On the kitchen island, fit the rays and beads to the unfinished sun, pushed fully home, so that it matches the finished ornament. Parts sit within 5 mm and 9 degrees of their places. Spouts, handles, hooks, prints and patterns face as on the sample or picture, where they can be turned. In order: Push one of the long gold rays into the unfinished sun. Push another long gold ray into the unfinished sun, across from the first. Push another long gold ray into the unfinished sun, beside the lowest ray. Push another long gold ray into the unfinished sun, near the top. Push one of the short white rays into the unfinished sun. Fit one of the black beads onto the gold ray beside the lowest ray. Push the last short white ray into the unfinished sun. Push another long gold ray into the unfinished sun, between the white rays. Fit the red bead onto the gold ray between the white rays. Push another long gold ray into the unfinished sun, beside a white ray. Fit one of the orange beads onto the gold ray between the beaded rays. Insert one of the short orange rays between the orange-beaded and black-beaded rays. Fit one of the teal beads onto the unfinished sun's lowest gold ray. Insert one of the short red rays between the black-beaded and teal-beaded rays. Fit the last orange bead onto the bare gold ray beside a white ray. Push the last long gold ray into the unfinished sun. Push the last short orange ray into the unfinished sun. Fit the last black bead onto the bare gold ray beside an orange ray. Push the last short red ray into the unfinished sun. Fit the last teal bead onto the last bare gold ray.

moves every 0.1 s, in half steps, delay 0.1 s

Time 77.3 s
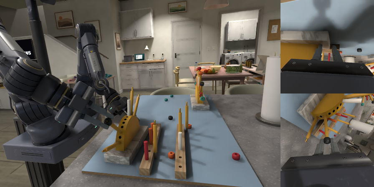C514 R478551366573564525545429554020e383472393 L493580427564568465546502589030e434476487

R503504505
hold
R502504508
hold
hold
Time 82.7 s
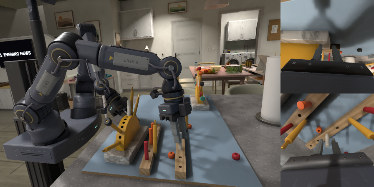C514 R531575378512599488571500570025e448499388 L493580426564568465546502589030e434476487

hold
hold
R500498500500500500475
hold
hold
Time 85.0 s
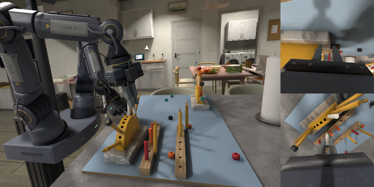C514 R494546388518598505573483566011e404475387 L493580426564568465546502589030e434476487

R470504512
R493516508
R502514504
hold
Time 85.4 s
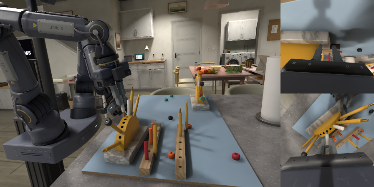C514 R484546392518598507573482566011e397473388 L493580427564568465546502589030e434476487

hold
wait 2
R503502501
hold
hold
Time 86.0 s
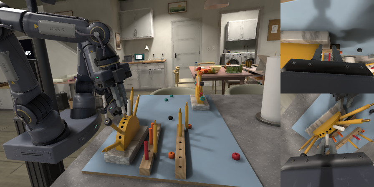C514 R485546392518598507573482566011e398473388 L493580426564568465546502589030e434476487

hold
R501502502
R501504502501500502500
R501508502502500504500
R503510501
R501510502
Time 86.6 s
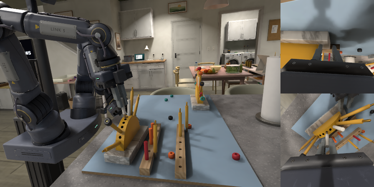C514 R485548392517598507573482566011e399474388 L493580426564568465546502589030e434476487

R501510502
R502512504
R502518504
R502522504
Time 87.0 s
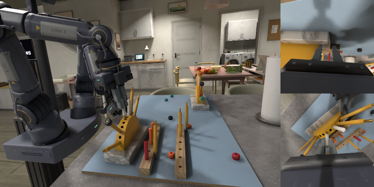C514 R485548392517598507573482566011e399474388 L493580427564568465546502589030e434476487

R503528505
R503532505
R503534505
R503534505
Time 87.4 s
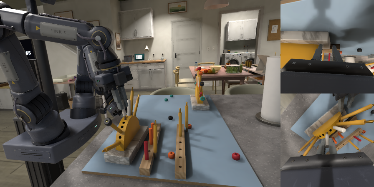C514 R485549393518598507573482566011e399474388 L493580427564568465546502589030e434476487

R503534507
R503534507
R503534507
R503534507
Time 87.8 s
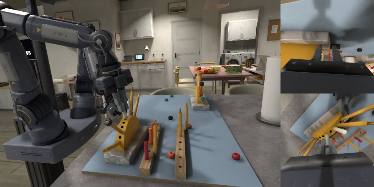C514 R485552393518598507573482566011e400474388 L493580427564568465546502589030e434476487

R503534507
R503532505
R503534507
R503538507
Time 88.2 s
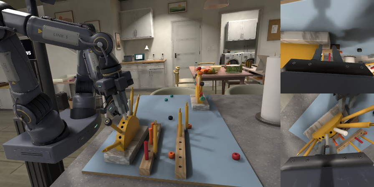C514 R485553394518598507573482566011e401474388 L493580427564568465546502589030e434476487

R504502500500500500500
R502502499501500502500
hold
hold
hold
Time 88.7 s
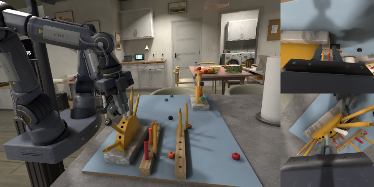C514 R485553393517598507573482566011e401474388 L493580427564568465546502589030e434476487

hold
hold
R500500500
R500498500
R499496498
hold
hold
R500500500
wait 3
R500498500500500500520
hold
R499496498
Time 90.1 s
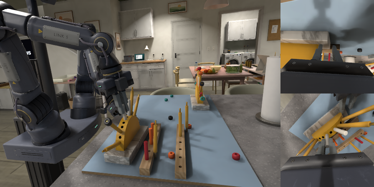C514 R485553393517598508573482566011e400474388 L493580426564568465546502589030e434476487

hold
hold
hold
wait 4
R500494500
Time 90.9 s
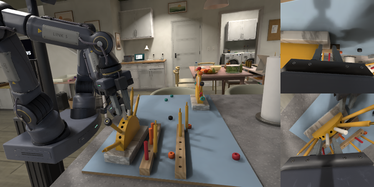C514 R485553393517598508573482566031e400474388 L493580426564568465546502589030e434476487

R499480498
R505472496
R521478492
R544494490496500502500
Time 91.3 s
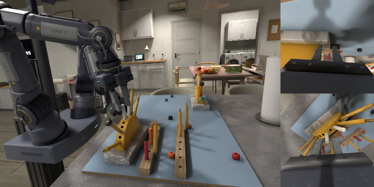C514 R486549392517598508573482566031e399474388 L493580427564568465546502589030e434476487

R573510490492498502500
R593520496487496502500
R597518505487496502500
R599512513487496502500
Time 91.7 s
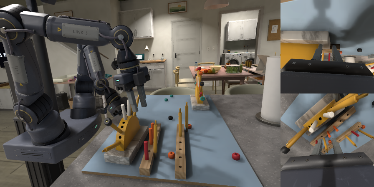C514 R499550390516599503572486568031e413477387 L493580426564568465546502589030e434476487

R599504522486496502500
R594498526486498502500
R592496529487498502500
R577496527489496501500
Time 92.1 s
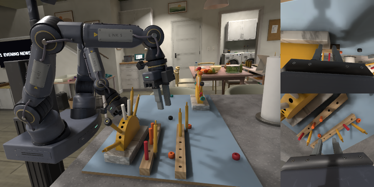C514 R523551395513599493571496570031e435486392 L493580426564568465546502589030e434476487

R563502525491496500500
R544510519
R523516511497500499500
R509516505
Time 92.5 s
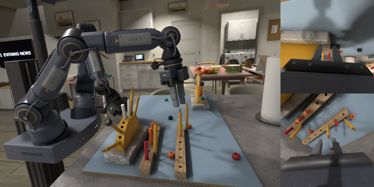C514 R535553399512599488570500572031e449495399 L493580426564568465546502589030e434476487

hold
hold
hold
R498500501
R498502501
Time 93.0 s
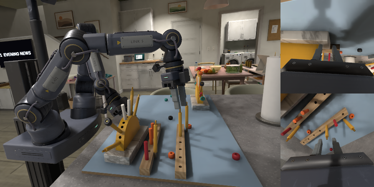C514 R536555399512598488570500572031e450496400 L493580426564568465546502589030e434476487

R498516501
R498536501
R498548501
R498552501
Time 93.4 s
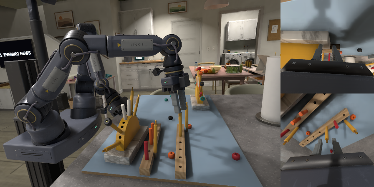C514 R536558400513598488570500572031e450496399 L493580426564568465546502589030e434476487

R497540499
R497526499
R498512501
hold
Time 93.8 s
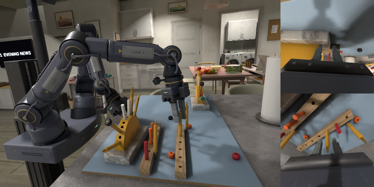C514 R535568399512598488570500572031e451497398 L493580426564568465546502589030e434476487

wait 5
R498498501
hold
hold
R501498502500500500469
hold
R498500501
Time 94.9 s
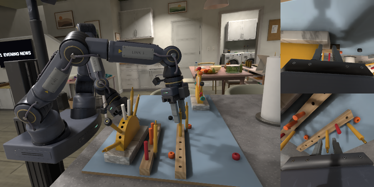C514 R535568400513598488570500572031e451497398 L493580426564568465546502589030e434476487

hold
hold
hold
R500498500
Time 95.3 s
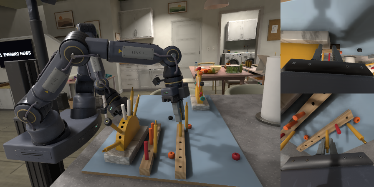C514 R535568400512598488570500572011e451497398 L493580426564568465546502589030e434476487

R500486500
R498468501
R488450499
R476438496500498500500
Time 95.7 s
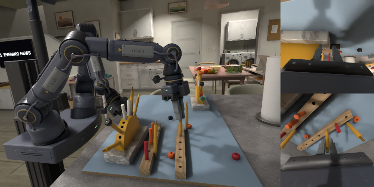C514 R535566400512598488569500572011e451497399 L493580426564568465546502589030e434476487

R453434494500494500500e453462480
R432430492500490500500
R417434493500488500500
R411442500501488502500
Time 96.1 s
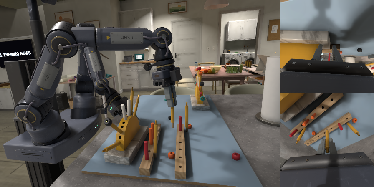C514 R526551398514598488566500575011e440488396 L493580426564568465546502589030e434476487

R406452503501488502500
R401460505501488502500
R401466505500488500500
R407470504500488500500
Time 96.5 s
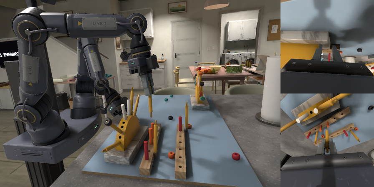C514 R506540399515598490559500581011e420478392 L493580426564568465546502589030e434476487

R419478503501492502500
R439490502501496502500
R463504502
R485516501
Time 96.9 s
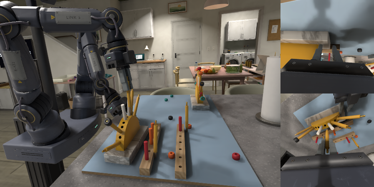C514 R489535399516598491554499584011e403473391 L493580426564568465546502589030e434476487

R498516501
hold
hold
hold
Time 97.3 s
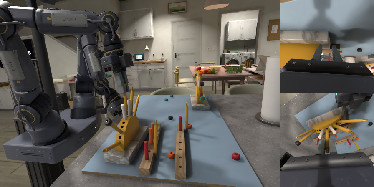C514 R487538400515598491554499584011e401473391 L493580426564568465546502589030e434476487

hold
hold
R503500501
hold
R502500499
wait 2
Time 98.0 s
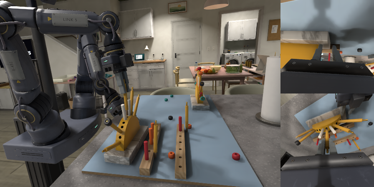C514 R487538399515598491554499584011e402473391 L493580426564568465546502589030e434476487

R501500502
R501502502
R498506501
R497510499
R500510500
R501510502
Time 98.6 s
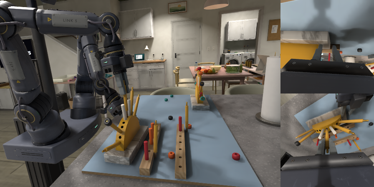C514 R487539399515598491554499584011e402473391 L493580426564568465546502589030e434476487

R501512502
R500512500
R500516500
R500522500
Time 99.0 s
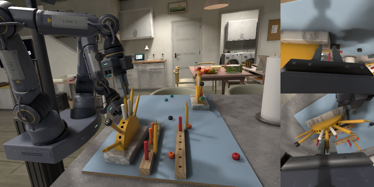C514 R487540399516598491554499584011e402473391 L493580427564568465546502589030e434476487

R502524499
R502526499
R502530499
R503534501
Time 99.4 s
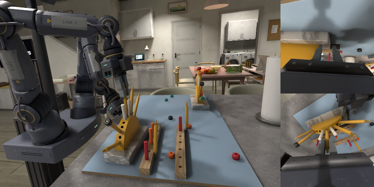C514 R487541399516598491554499584011e402473391 L493580427564568465546502589030e434476487

R502538499
R502540499
R502542499
R502542499 L501532506
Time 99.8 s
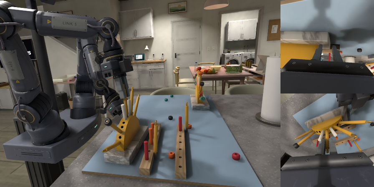C514 R487542400517598490554499584011e402473391 L493580427564568465546502589030e434476487

R502544499
R502544499
R502542499
R502540499
